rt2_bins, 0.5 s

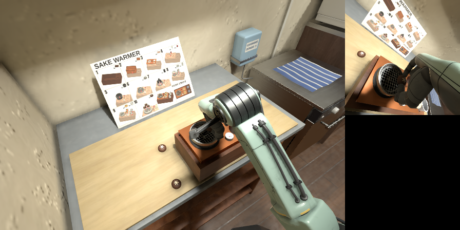R 242 -414 166, -20 -5 -98, 15 -99 2, 14, tips 23 33 129, 23 78 131, 8 53 76, -14 51 68. Base. Camera 391 -29 651, -3 -69 -72, -99 11 -7

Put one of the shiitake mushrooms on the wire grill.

0 128 127 120 128 128 128 255 128 128 128 128 128 128 128 128 128 128 128 128 128 128 128
